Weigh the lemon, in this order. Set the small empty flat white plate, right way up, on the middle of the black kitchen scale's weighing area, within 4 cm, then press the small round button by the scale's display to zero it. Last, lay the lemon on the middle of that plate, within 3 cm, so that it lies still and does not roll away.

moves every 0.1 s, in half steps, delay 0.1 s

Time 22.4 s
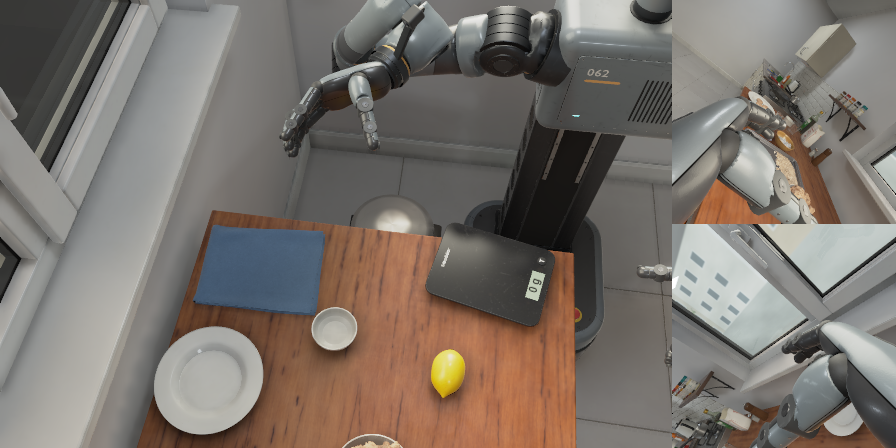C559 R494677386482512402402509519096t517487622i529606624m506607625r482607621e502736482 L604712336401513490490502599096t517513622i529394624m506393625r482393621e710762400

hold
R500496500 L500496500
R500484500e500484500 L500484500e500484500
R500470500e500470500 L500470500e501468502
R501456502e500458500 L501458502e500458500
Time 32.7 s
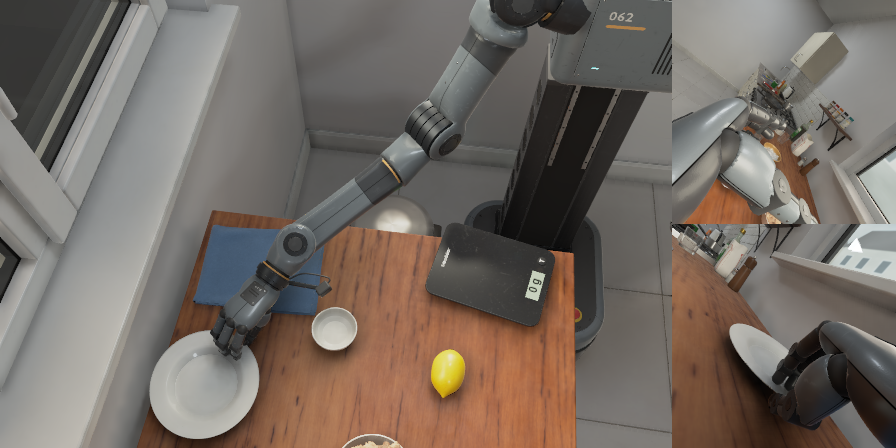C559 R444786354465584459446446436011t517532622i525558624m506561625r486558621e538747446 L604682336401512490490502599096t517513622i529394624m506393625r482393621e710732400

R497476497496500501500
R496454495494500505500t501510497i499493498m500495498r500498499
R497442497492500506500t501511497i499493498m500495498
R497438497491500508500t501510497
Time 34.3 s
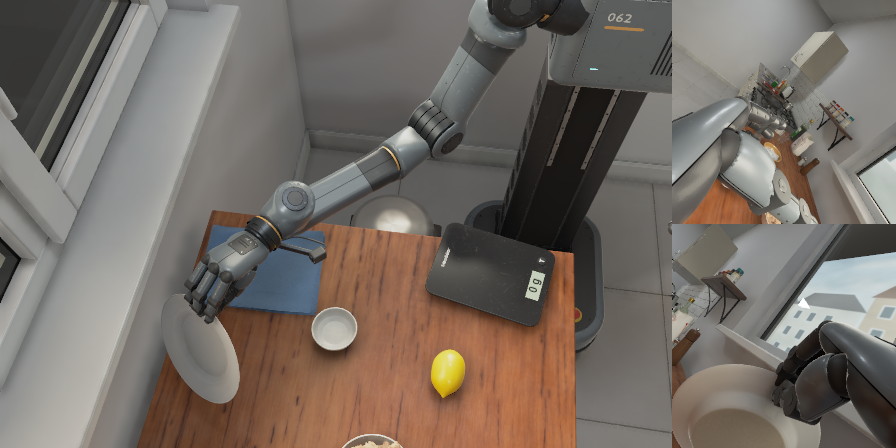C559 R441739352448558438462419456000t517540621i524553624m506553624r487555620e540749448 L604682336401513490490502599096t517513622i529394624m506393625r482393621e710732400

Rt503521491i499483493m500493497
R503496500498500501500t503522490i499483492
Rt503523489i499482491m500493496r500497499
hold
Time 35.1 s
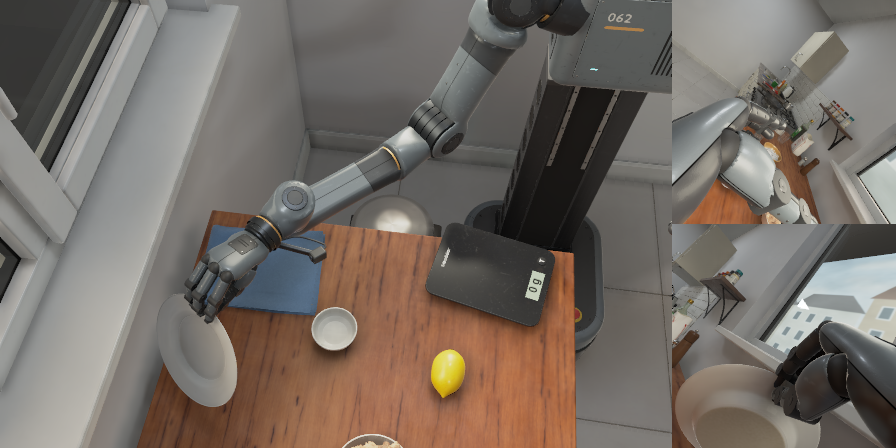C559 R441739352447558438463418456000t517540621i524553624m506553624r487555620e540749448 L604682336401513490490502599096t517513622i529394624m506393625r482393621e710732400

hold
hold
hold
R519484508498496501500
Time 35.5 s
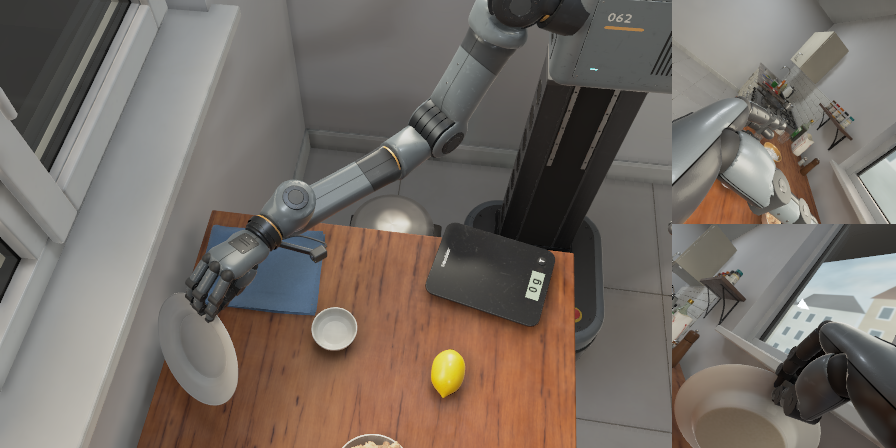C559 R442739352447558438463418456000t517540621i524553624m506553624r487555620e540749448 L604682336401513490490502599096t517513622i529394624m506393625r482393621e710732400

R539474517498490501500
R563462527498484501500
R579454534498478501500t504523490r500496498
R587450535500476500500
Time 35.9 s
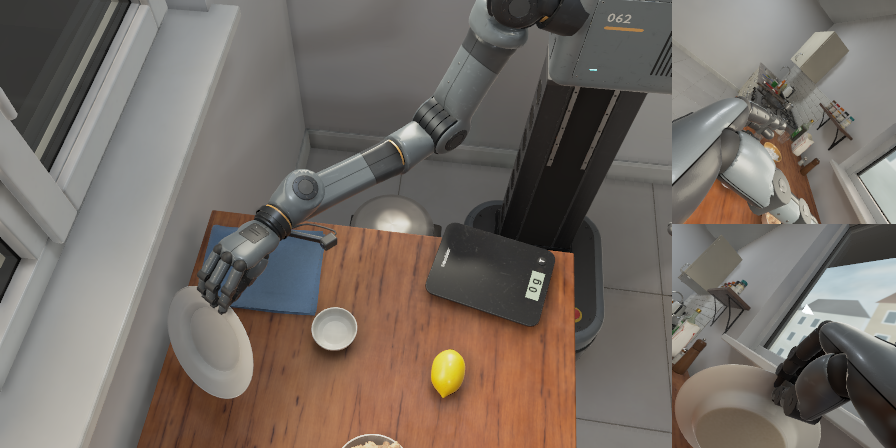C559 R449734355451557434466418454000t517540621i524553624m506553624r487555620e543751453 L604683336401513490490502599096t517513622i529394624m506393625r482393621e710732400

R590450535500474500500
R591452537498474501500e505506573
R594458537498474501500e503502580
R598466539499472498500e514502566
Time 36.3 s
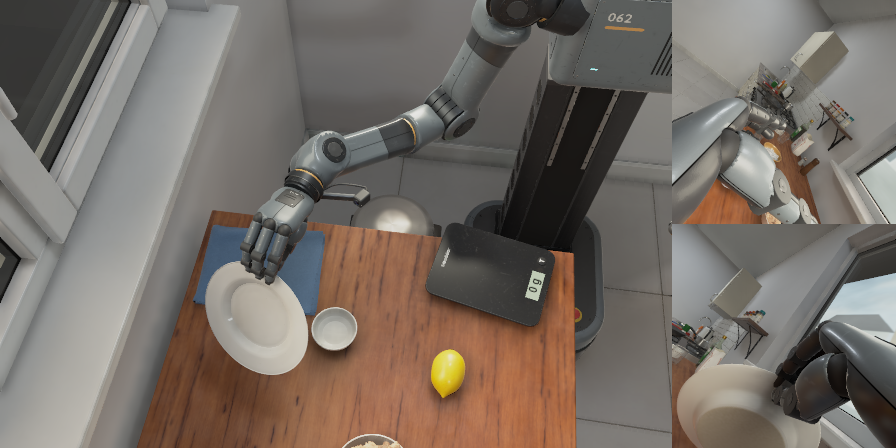C559 R469724362463557427475418448000t517540622i524553624m506553624r487554620e548754465 L604683336401513490490502599096t517513622i529394624m506393625r482393621e710732400

R600472538499472498500e522500559
R601482537498472501500e514492576
R600490538498472501500e515490580
R601498540499470498500e517484581
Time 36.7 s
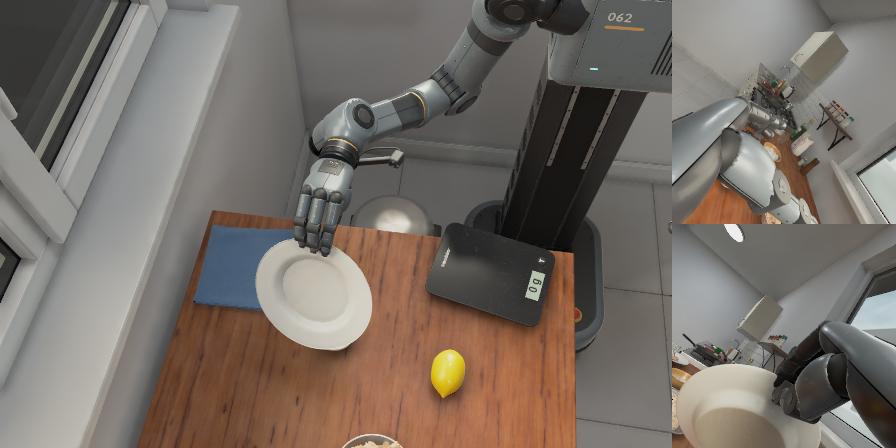C559 R491719370478557421486418444000t517540622i524553624m506553624r487554620e551753481 L604682336401513490490502599096t517513622i529394623m506393625r482393621e710732400

R601504540499470498500e525484572
R600508538498472501500e529480571
R600512538498472501500e528474573
R601518537499472498500e531470567
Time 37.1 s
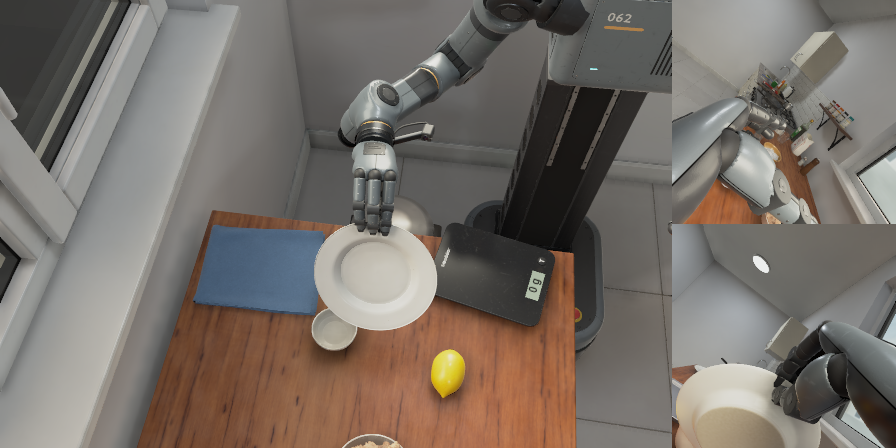C559 R514720378495557418497418443000t517540622i524553624m506553624r487554620e556750497 L604682336401513490490502599096t517513622i529394624m506393625r482393621e710732400

R598520536499472498500e528466567
R598520536500472500500e521460565
R597524538500472500500e531464555
R593532539500474500500e534464549
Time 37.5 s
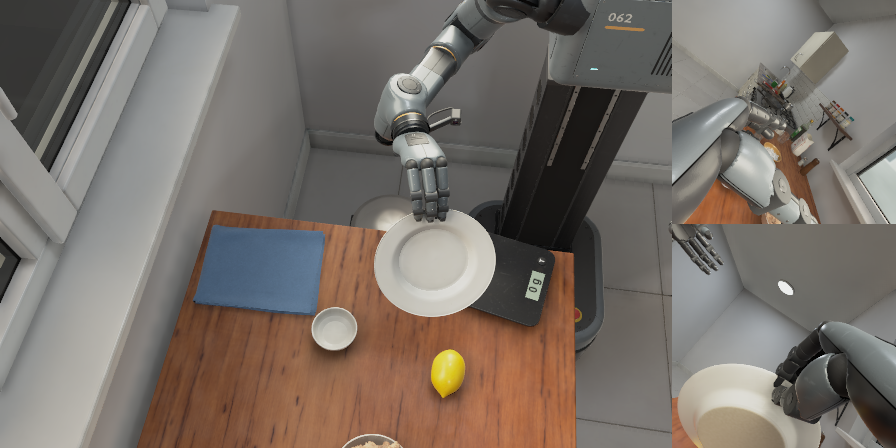C559 R536724386512558419509418443000t517540622i524553624m506553624r487554620e562742512 L604682336401513490490502599096t517513622i529394624m506393625r482393621e710732400

R585542539502476499500e527460550
R563554537503480500500e521462542
R540566534504486502500e525472528
R518576532506492501500e513476523
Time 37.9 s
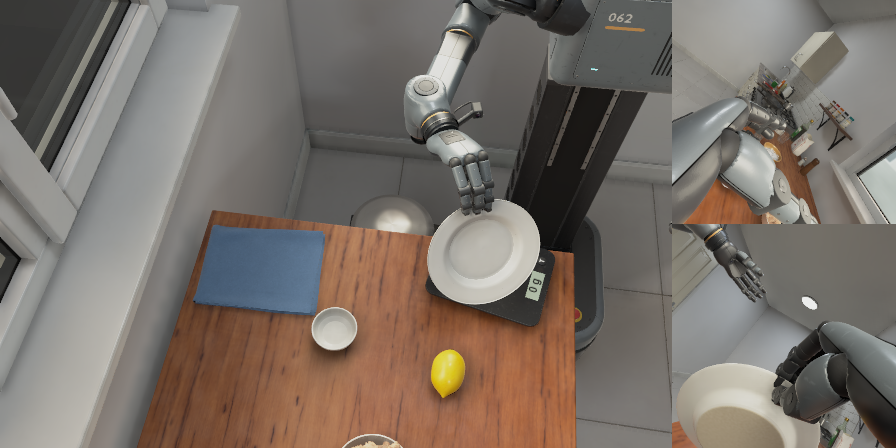C559 R554733394525559423519419444000t517540622i524553624m506553624r487554620e569734522 L604682336401513490490502599096t517513622i529394624m506393625r482393621e710732400

R503578529508496501500e507480518
R494578528508498504500e503486510
R491576527508500504500e502488509
R490572526508500504500e492490509
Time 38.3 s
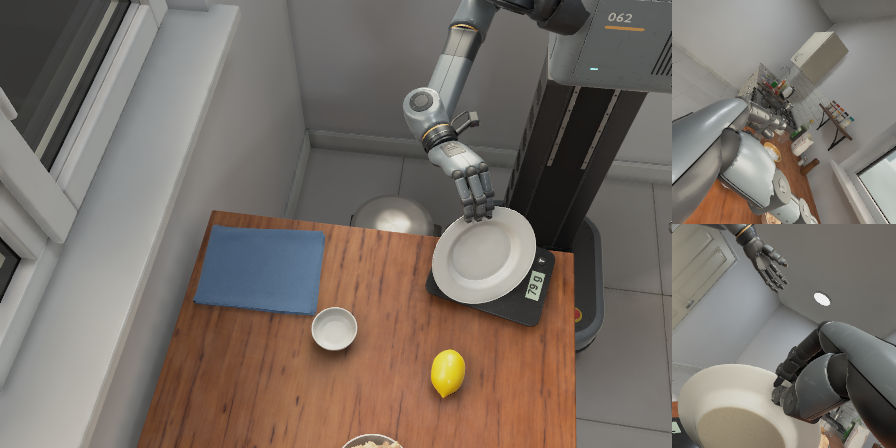C559 R556750401527563427522422441000t517540622i524553624m506553624r487554620e572730526 L604682336401513490490502599096t517513622i529394624m506393625r482393621e710732400

R490564526510500502500m500495498
R490562526510500502500
R492558525511500504500
R493550521510500502500
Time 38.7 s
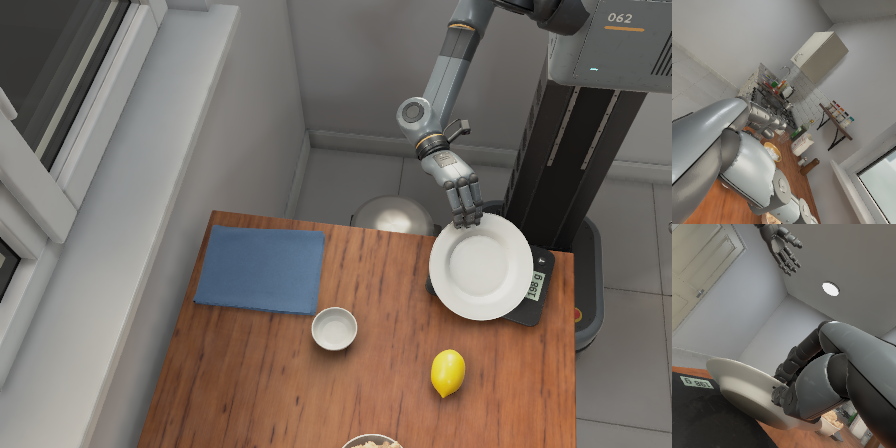C559 R554765406525568431524427436000t517539622i524552624m506552624r487552619e571728527 L604682336401513490490502599096t517513622i529394624m506393625r482393621e710732400

R495544517507500502500
R496540514505500503500t504525488i499485493r500499500
R496538511507500502500r500501501
R496536511507500502500
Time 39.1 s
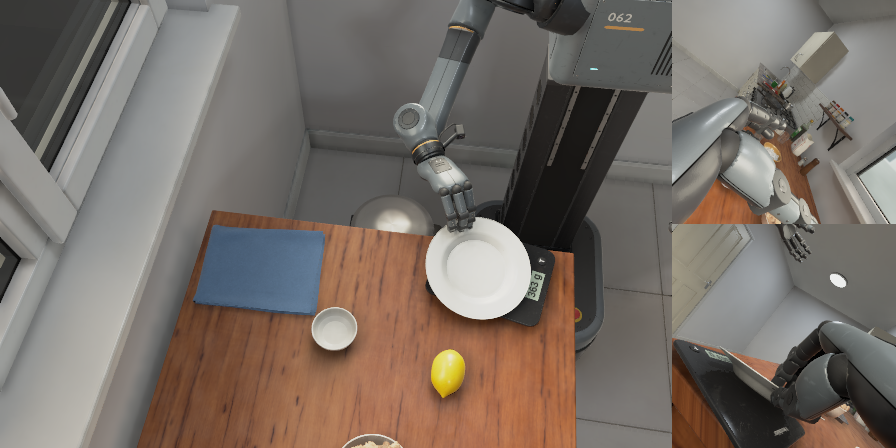C559 R552776411524572435525430433000t517537623i524551624m506553624r487551619e572729527 L604682336401513490490502599096t517513622i529394624m506393625r482393621e710732400

R496530511
R498520507504500502500i499486493r500499500
hold
hold
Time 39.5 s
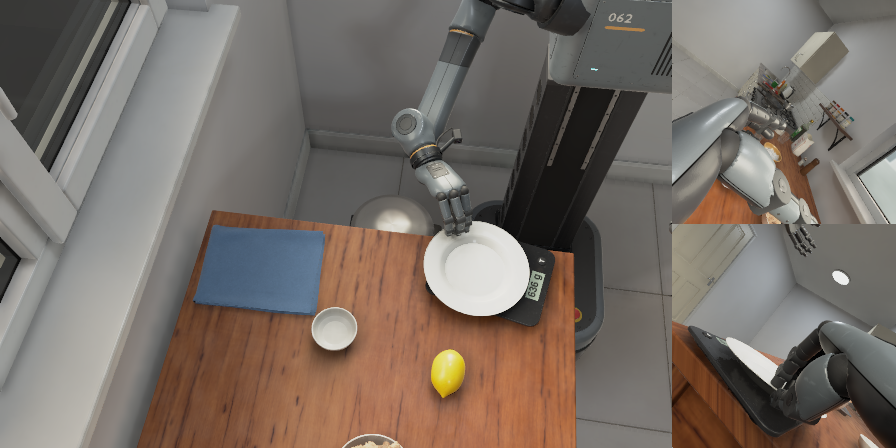C559 R552780412523572435525431432001t517535623i524552624m506555624r487552620e572730526 L604682336401513490490502599096t517513622i529394624m506393625r482393621e710732400

L500500500
R498502501507500502500t503522491i499489495m500495498
Rt501508498i500496499m500498500
Rt500499500i500501500m500501500r500501500
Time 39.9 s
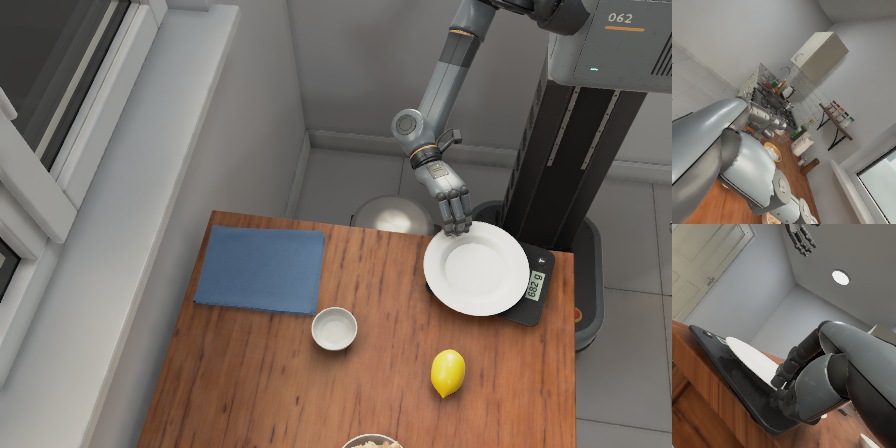C559 R552781412523573435525431432002t517535623i524552624m506555624r487551619e572730526 L604682336401513490490502599096t517513622i529394624m506393625r482393621e710732400

Rt500499500i500501500r500502500
Rt500499500i500502500m500502500r500503500
Rt500499499i500502500m500503500r500503500
Rt500496499i501508500m500507500r499508501
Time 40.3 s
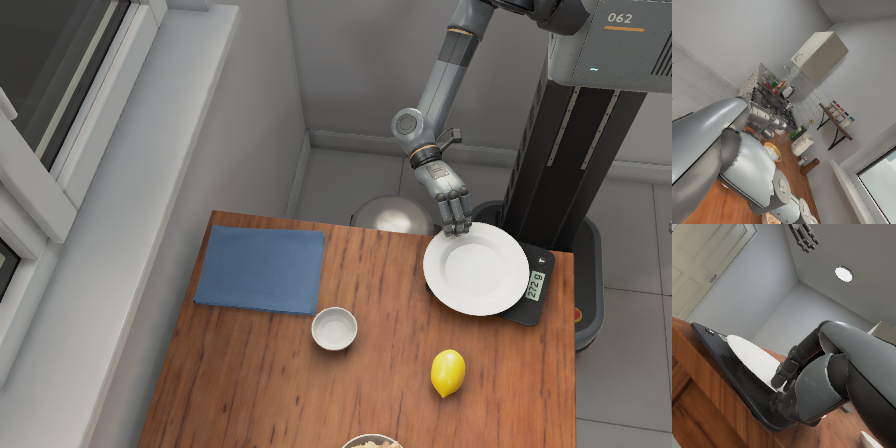C559 R551781412523574437526433430006t516532624i524554624m506556624r487553619e571729527 L604682336401513490490502599096t517513622i529394624m506393625r482393621e710732400

R500500500t500494499i501510500m500508500r499510501
hold
Rt500499500
R498500504i500502501r500502501
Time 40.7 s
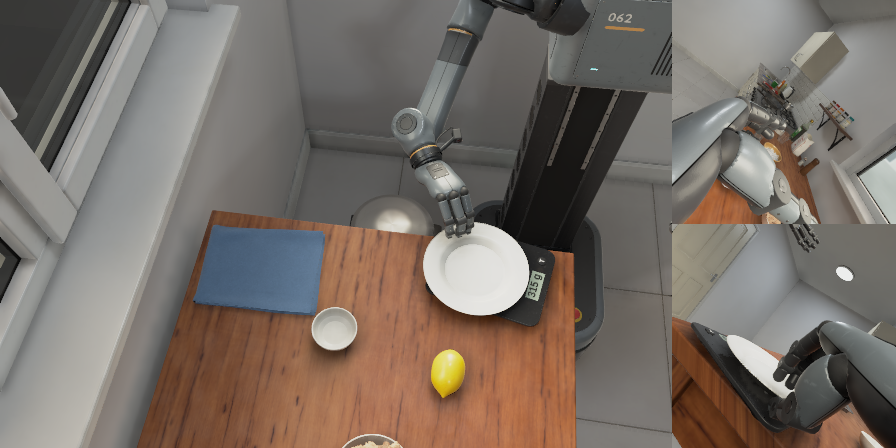C559 R551781412523574437526433430021t516527623i525563624m506564624r486564620e571729527 L604682336401513490490502599096t517513622i529394624m506393625r482393621e710732400

R492496519t501501501
R488490536t500497501i500505500m500504500r500505500
R486472537500498500500t500496500i501506500m500506500r499506500
R491452527t500498500i500503500m500503500r500503500e503468520
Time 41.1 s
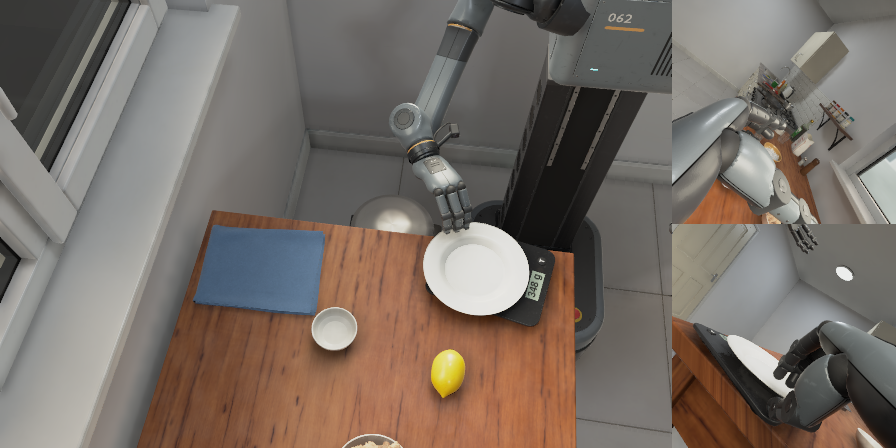C559 R550780416523574437526433430023t517527624i525566625m506566624r486566621e572727529 L604683336401513490490502599096t517513622i529394624m506393625r482393621e710732400

R504430512503496500500t500494500i501506500m500506500r499506500e499462524
R519418495503494500500t500490500i501510500m500510500r499510500e489460524
R547434470504492502500t500487500i501512500m500513500r499512500e480476513
R570458449504492502500r499509500e474498500
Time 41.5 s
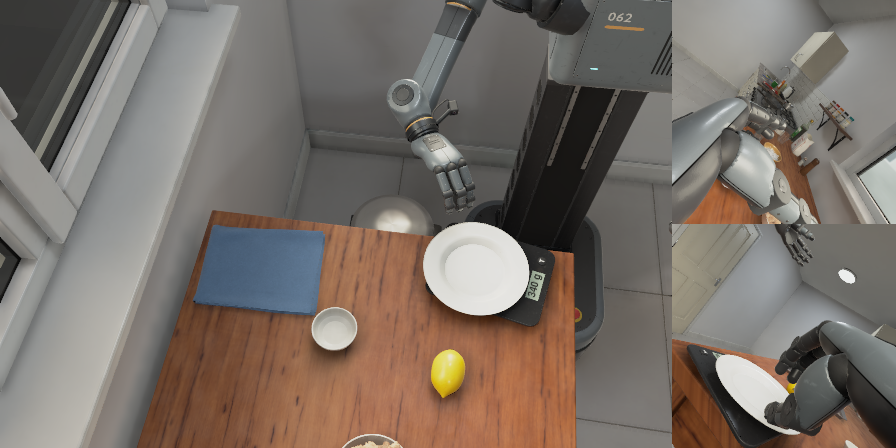C559 R551766419524576439528435430038t517520624i526574625m506574624r485574621e571718534 L604682336401513490490502599096t517513622i529394624m506393625r482393621e710732400

R582476439504490502500e464516490
R585486437504490502500
R587490436504492502500i500501500
R587490436503492500500
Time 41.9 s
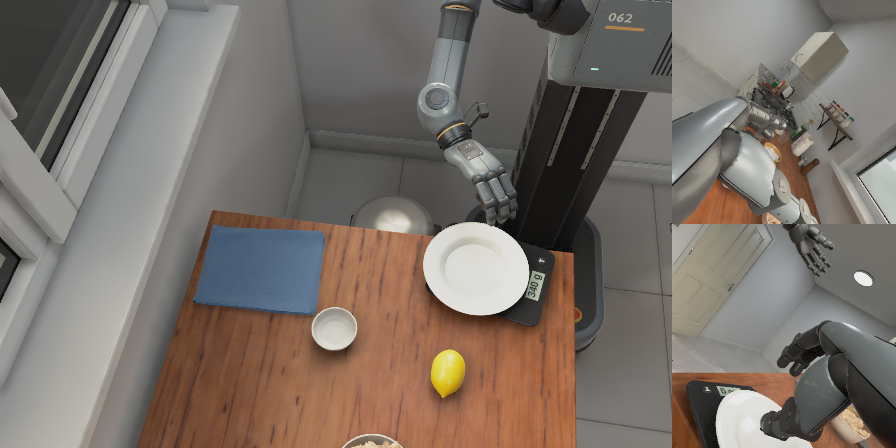C559 R568760408527578444534438429055t517511624i527582625m506583624r484583621e563720532 L604682336401513490490502599096t517513622i529394624m506393625r482393621e710732400

R585492437503490500500e416544440
R581500441503490503500e420548426
R562520453501494502500e452546434
R543540468502496499500
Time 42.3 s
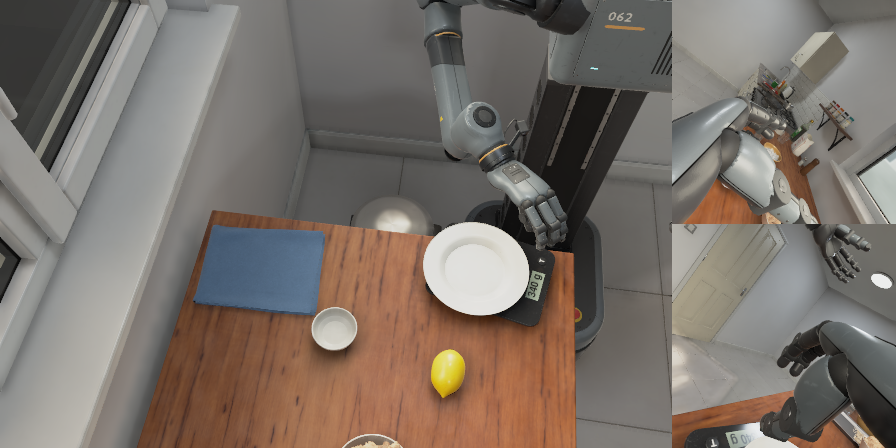C559 R586759395529580448540441430056t517510623i527583625m506583624r484583621e545729520 L604682336401513490490502599096t517513622i529394624m506393625r482393621e710732400

R523546484
R509538495
R501522502
hold
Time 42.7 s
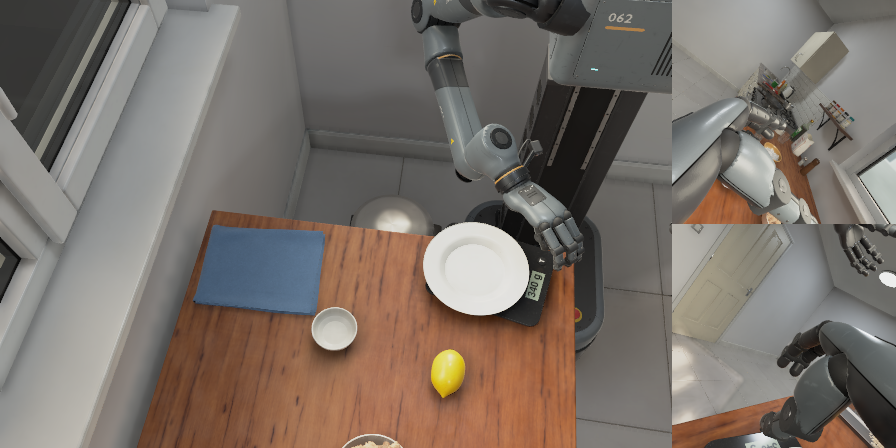C559 R592767390530581449540441430056t517510623i527583625m506583624r484583621e545735514 L604682336401513490490502599096t517513622i529394624m506393625r482393621e710732400

R500502500501500502500
hold
hold
R504516499
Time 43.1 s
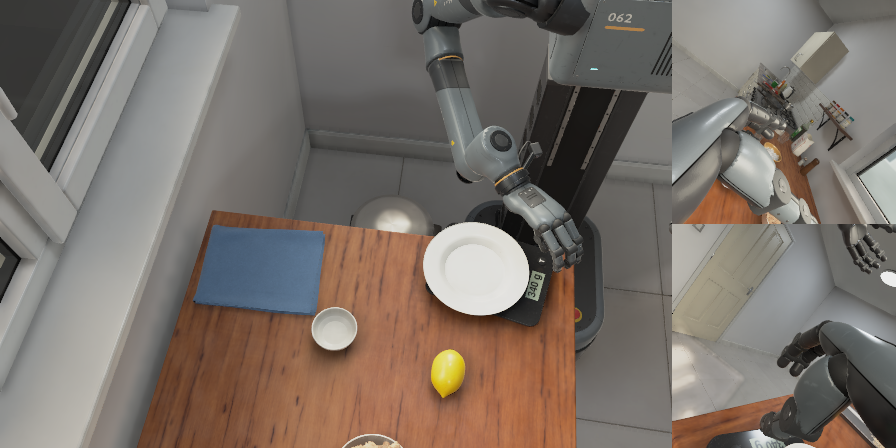C559 R592769390530581450541441430056t517510623i527583625m506583624r484583621e545736514 L604682336401513490490502599096t517513622i529394624m506393625r482393621e710732400

R509532495
R511536494
R507530497
R504526499
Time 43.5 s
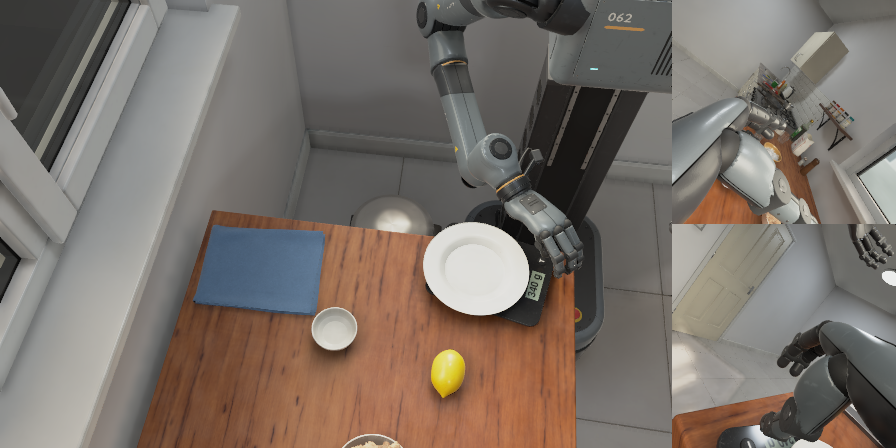C559 R593774390530581449541441430056t517510623i527583625m506583624r484583621e548738513 L604682336401513490490502599096t517513622i529394624m506393625r482393621e710732400

R501524502
R500522503
R500518500
R500514500
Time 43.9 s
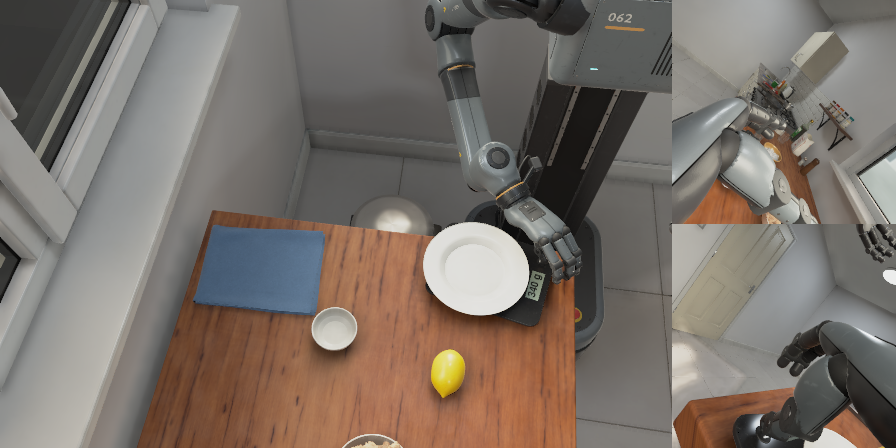C559 R594779389530581449541441430055t516511623i527583625m506583624r484583621e552739513 L604682336401513490490502599096t517513622i529394624m506393625r482393621e710732400

hold
Rt500494501
Rt500492501
R500504497t500491501 L499500498
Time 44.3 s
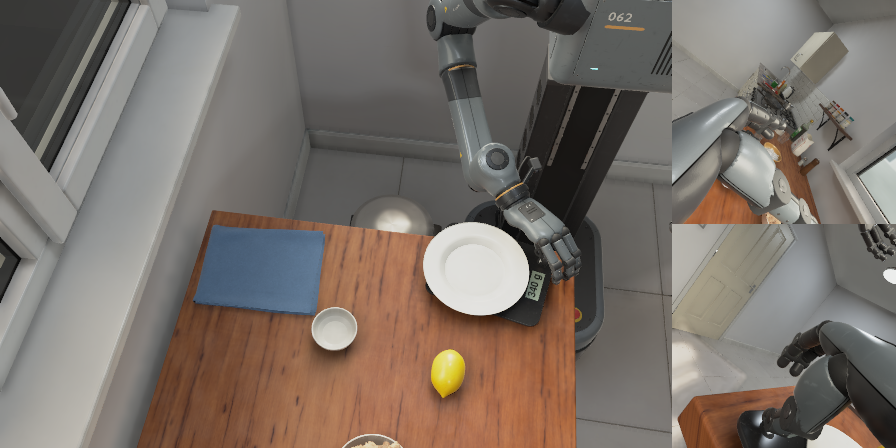C559 R594780390530581450541441430051t517516623i527583625m506583624r484583621e552739513 L604682336401513490490502599096t517513622i529394624m506393625r482393621e710732400

R502486496t500490500
R503462497t500489500
R503430497t500491500e451482496
R499410496498498501500t500497500i500504500m500503500r500503500e454484491
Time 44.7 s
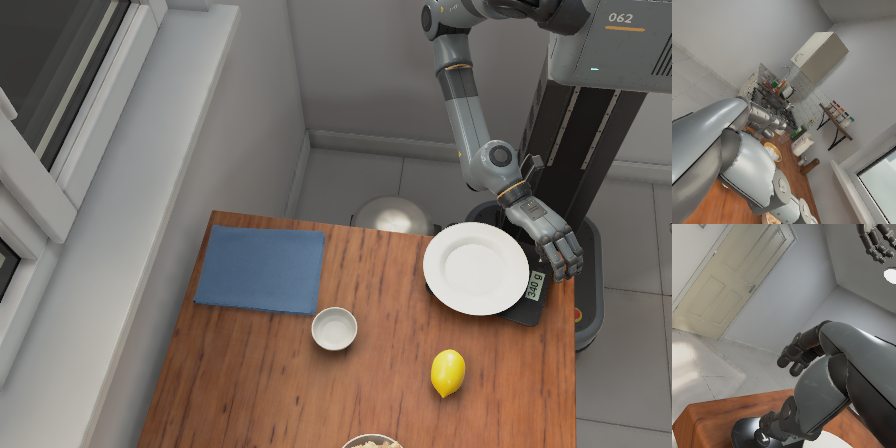C559 R594776389530581450541442430059t517508624i527583625m506583624r484583621e548738513 L604683336401513490490502599096t517513622i529394624m506393625r482393621e710732400

R481422479496490511500t500495500i501509500m500509500r499509500
R459446461496484521500i501509500m500509500r499509500
R443472451497482528500
R439488449497480528500
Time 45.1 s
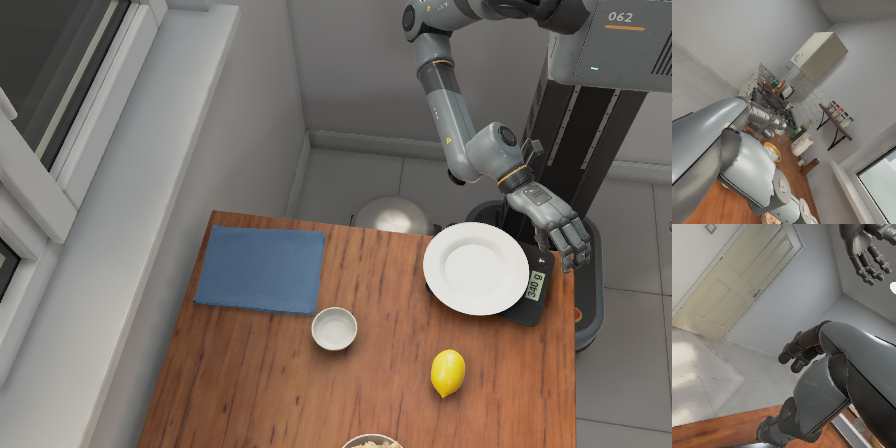C559 R590761385526583450550444434072t517502624i528591625m506591624r483591621e538737507 L604682336401513490490502599096t517513622i529394624m506393625r482393621e710732400

R436496449495480529500
R436496452497480531500
R438496452497480531500
R438498452495480529500
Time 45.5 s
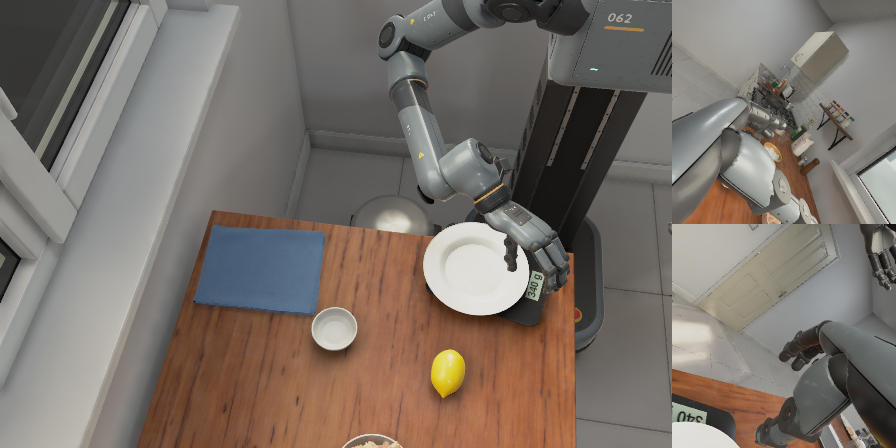C559 R575759375514586451571457444076t517501624i528593625m506593624r483593621e526737492 L604682336401513490490502599096t517513622i529394624m506393625r482393621e710732400

R437498450495480529500
R436498449497480531500
R436498452497480531500
R437500453495480529500
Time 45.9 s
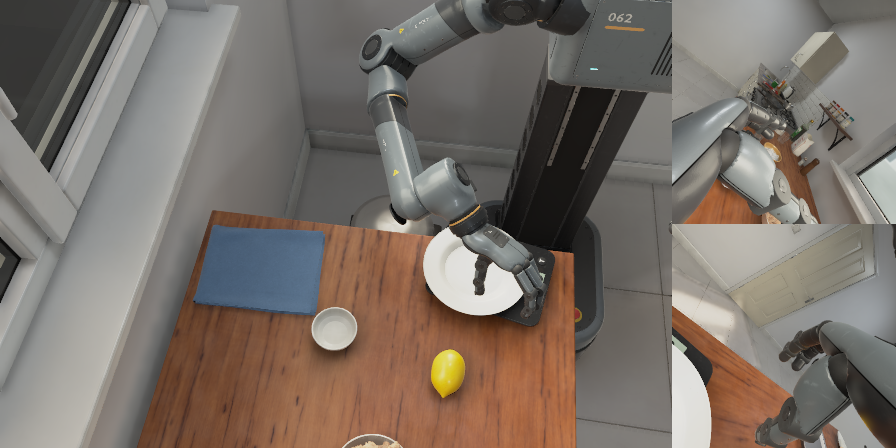C559 R561759364502586450587473458076t517501624i528593625m506593624r483593621e517733479 L604682336401513490490502599096t517513622i529394624m506393625r482393621e710732400

R438502452497480531500
R440506454497482531500
R445518457497484528500
R454530465498486522500
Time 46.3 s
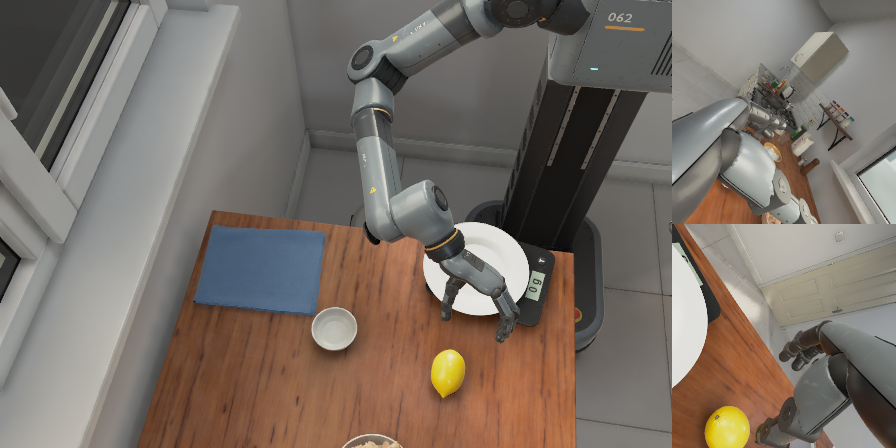C559 R547760353490584447596493472076t517501624i528593625m506593624r483593621e512729467 L604682336401513490490502599096t517513622i529394624m506393625r482393621e710732400

R474536480497492512500
R491534495
R500522503
R501506502
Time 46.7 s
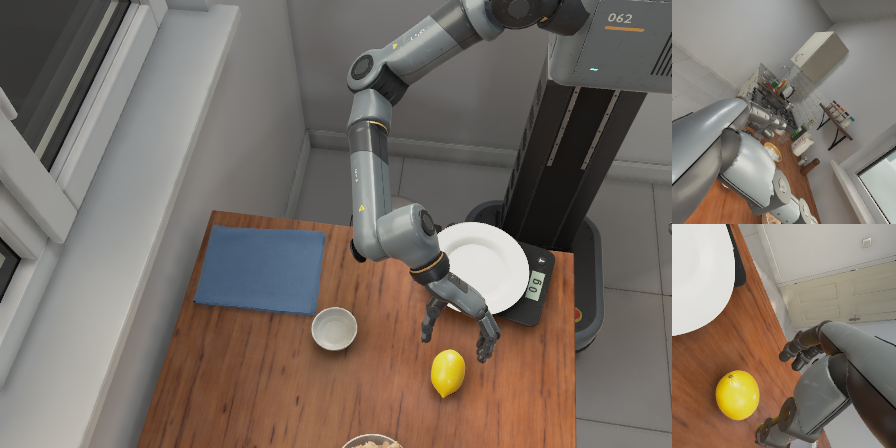C559 R540767348486582445598503479076t517501624i528593625m506593624r483593621e512729462 L604682336401513490490502599096t517513622i529394624m506393625r482393621e710732400

hold
hold
hold
hold
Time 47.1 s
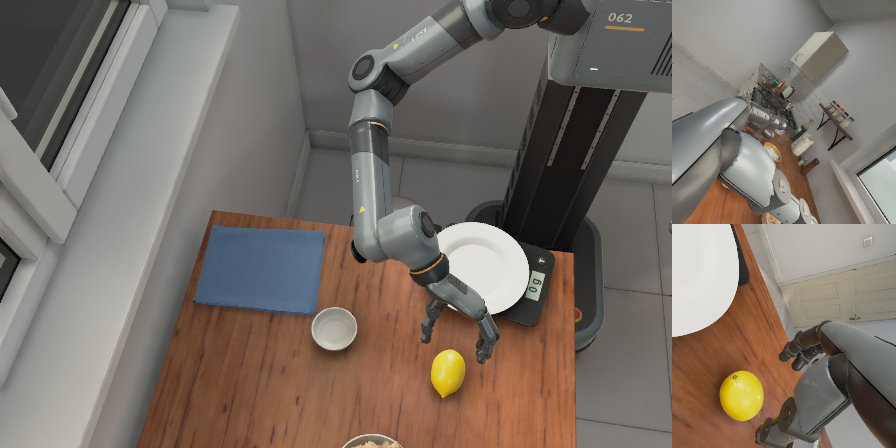C559 R540768348485582445598503479076t517501624i528593625m506593624r483593621e513730462 L604682336401513490490502599096t517513622i529394624m506393625r482393621e710732400

R500500500
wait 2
R499516498
R499534496
R498548494
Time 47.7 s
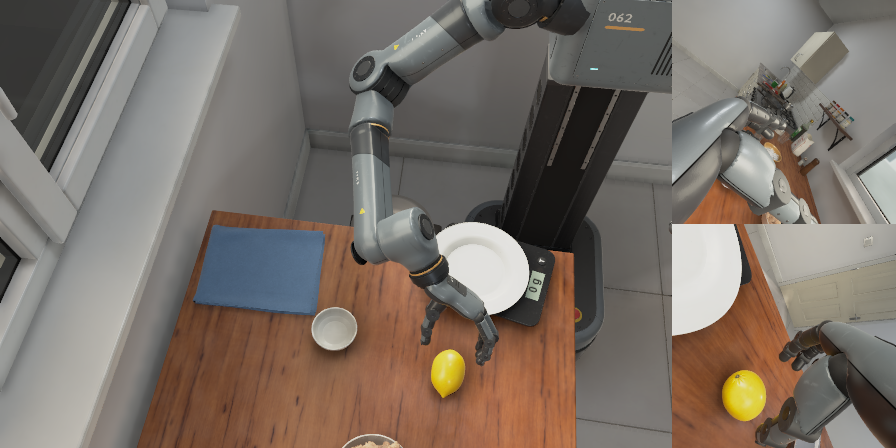C559 R540770348485582444598503479076t517501624i528593625m506593624r483593621e513730462 L604682336401513490490502599096t517513622i529394624m506393625r482393621e710732400

R499554493t500502500i500498500m500497500r500497500
R498548488i500499500m500499500
R497538484t500508500i500496500m500498500r500498500
R497530484501500502500t500501500i500499500
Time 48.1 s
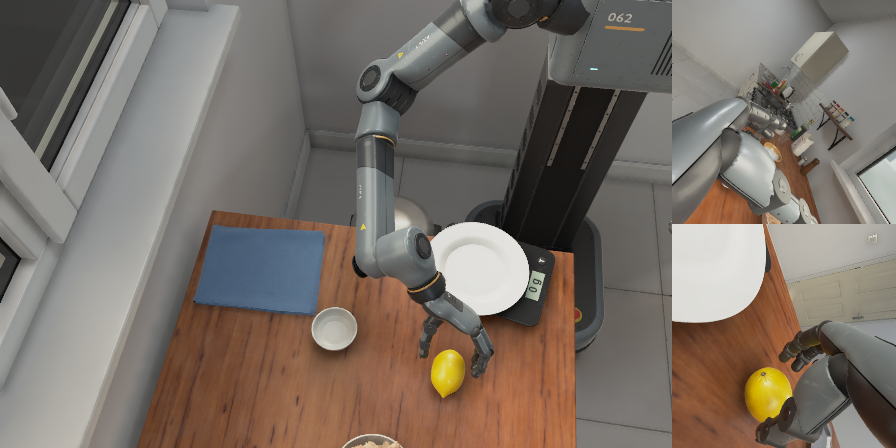C559 R539780345486582444598503479072t517502624i528591625m506591624r484590621e516734460 L604682336401513490490502599096t517513622i529394624m506393625r482393621e710732400

R497524487t500505500i500496500m500497500
R498512491t500498500i500501500m500499500
Ri500501500
R500500500i500501500m500501500
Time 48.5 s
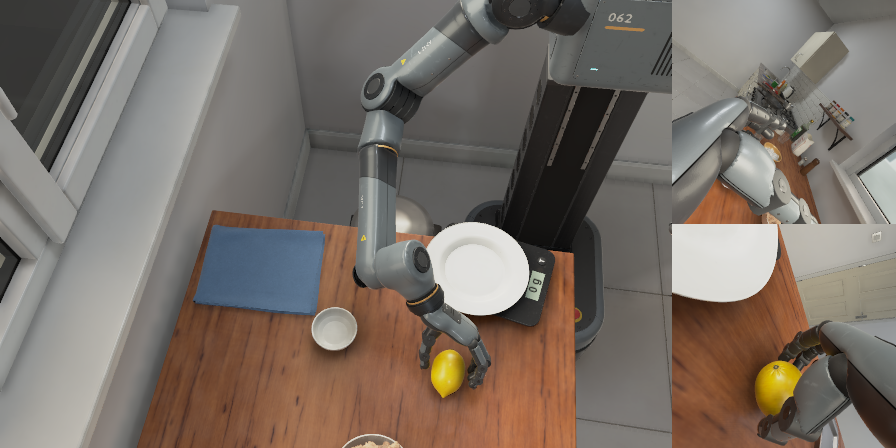C559 R539785343485582445598503479067t517505624i527589625m506589624r484590621e518735457 L604682336401513490490502599096t517513622i529394624m506393625r482393621e710732400

Rt500502500i500497500m500497500r500497500
Rt500508500i499491500m500491500r501492500
Rt500511500i499488500m500488500r501488500
Rt500510500i499488500m500488500r501488500
Rt500504500i500495500m500499500r500495500
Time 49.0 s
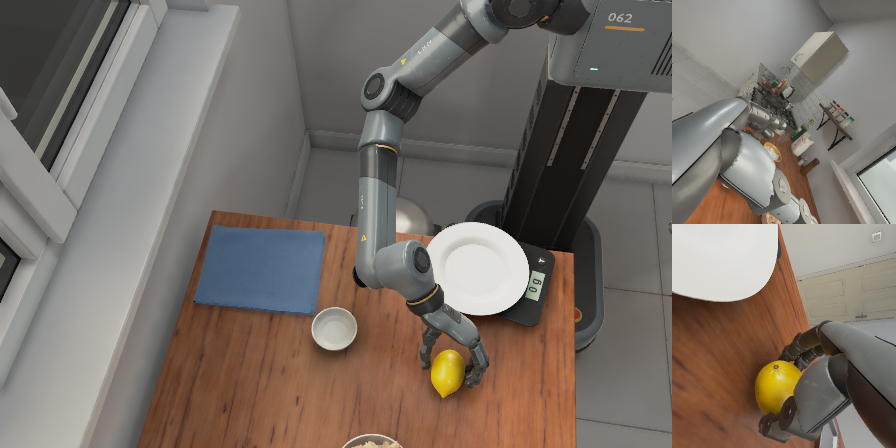C559 R539785343485582445598503479054t517511624i527581625m506581624r484582621e518735457 L604682336401513490490502599096t517513622i529394624m506393625r482393621e710732400

Rt500502500i500499500r500497500
Rt501509499i500497499m500499499r500498500
Rt501515498i500494499m500496499
R500496500t501515498i499492499
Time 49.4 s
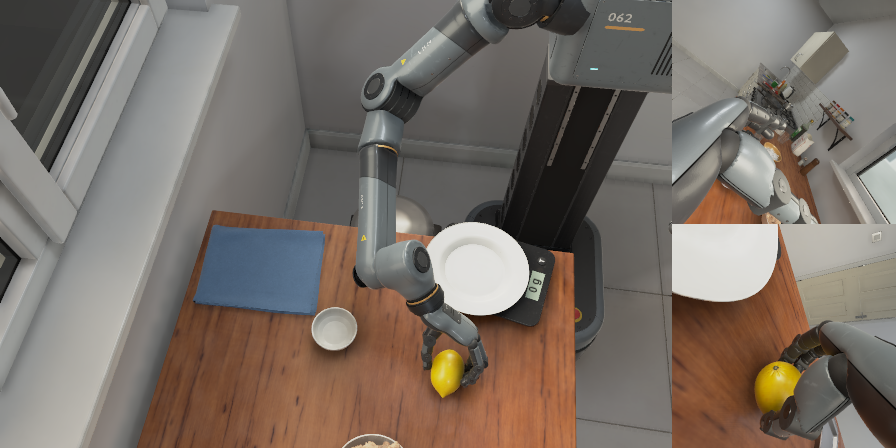C559 R539785343485582445598503479051t517512624i526579625m506580624r485576621e518735457 L604682336401513490490502599096t517513622i529394624m506393625r482393621e710732400

R500482500t501516498i499489499m500493499r500498500
R500464500m500492499r500497500
R501446502
R502438506
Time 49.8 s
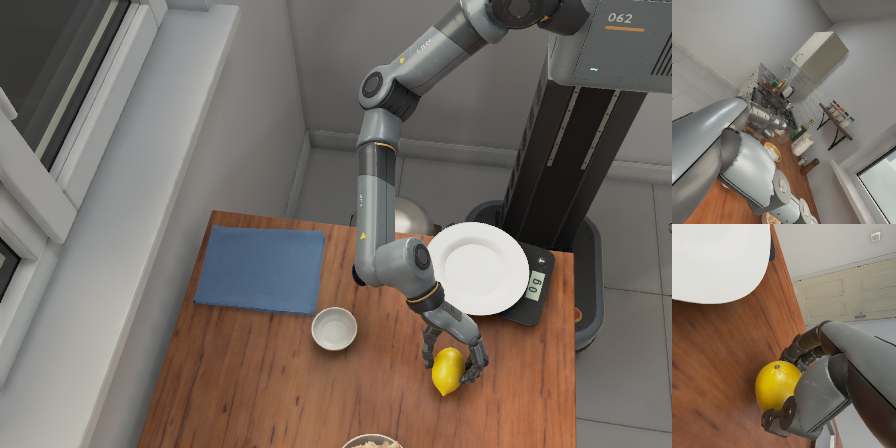C559 R539781343485582445598503479048t517514624i526578625m506579624r485573621e517734457 L604682336401513490490502599096t517513622i529394624m506393625r482393621e710732400

R504436512e485484510
R504438515
R504452515
R504466512
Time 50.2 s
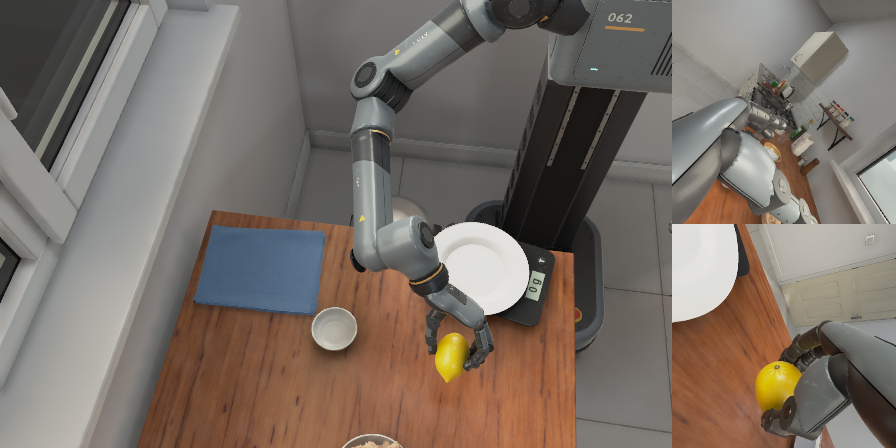C559 R539766345485582445598504478048t517514624i526578625m506579625r485572621e512729460 L604682336401513490490502599096t517513622i529394624m506393625r482393621e710732400

R502484506
hold
hold
hold
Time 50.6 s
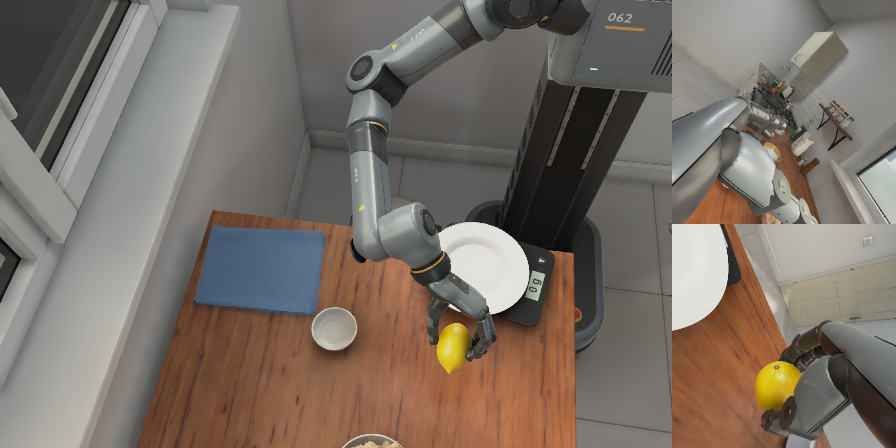C559 R540763347485582445598504479048t517514624i526578625m506579625r485572621e512728460 L604682336401513490490502599096t517513622i529394624m506393625r482393621e710732400

R508498519
R517496543
R524496565
R529498581
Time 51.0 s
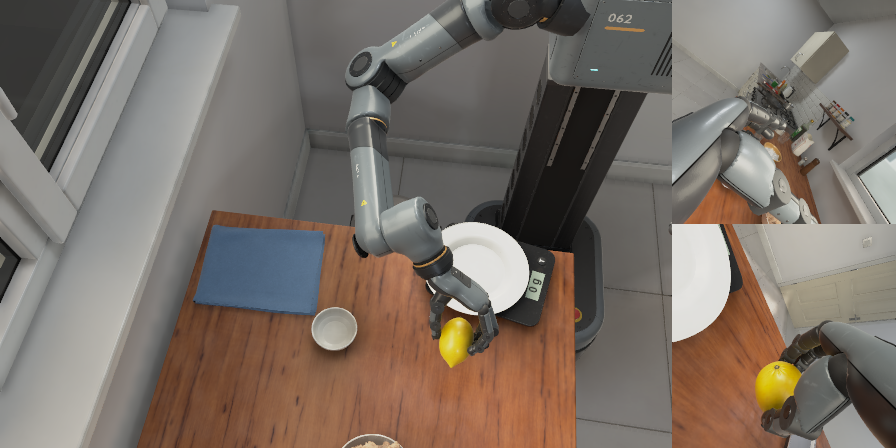C559 R542763352485582445598503479048t517514624i526578625m506579625r485572621e511727468 L604683336401513490490502599096t517513622i529394624m506393625r482393621e710732400

R533498592
R535498595
R536500596e510480589
R535502595
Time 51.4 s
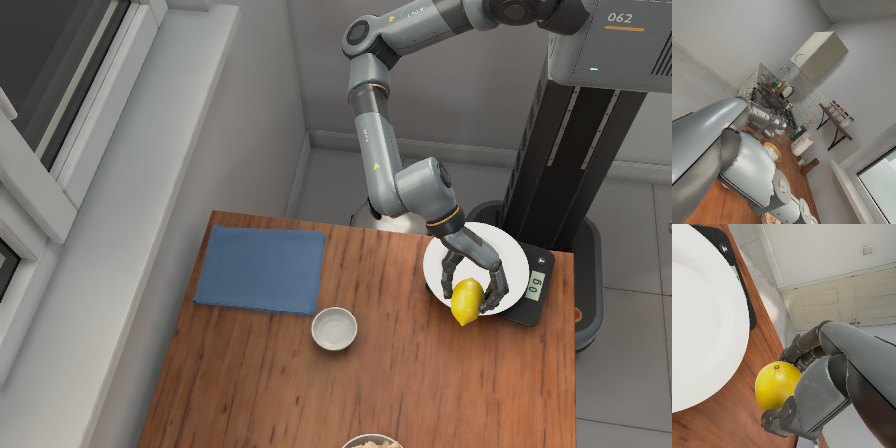C559 R549763370485582445598503479048t517514624i526578625m506579625r485572621e510724482 L604682336401513490490502599096t517513622i529394624m506393625r482393621e710732400

R532510585
R525522570
R518540547500500500500
R511554530
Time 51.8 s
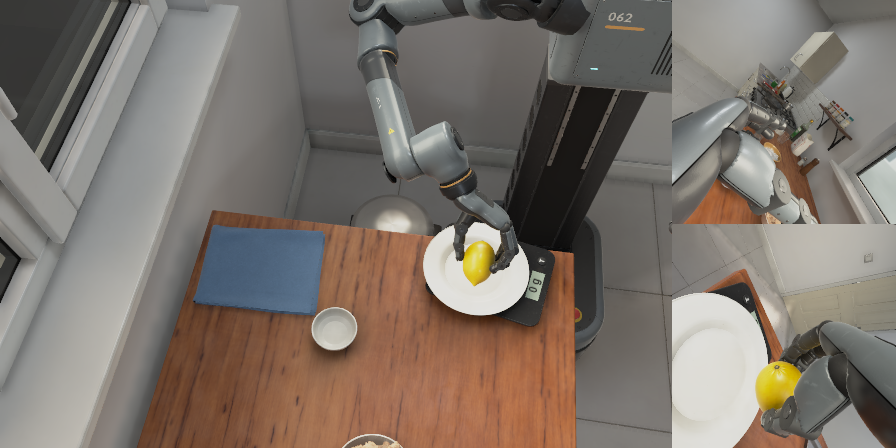C559 R556765388485582445598503479048t517514624i526578625m506579625r485572621e514719500 L604682336401513490490502599096t517513622i529394624m506393625r482393621e710732400

R505552516
R503542507
R501532504
R501522502
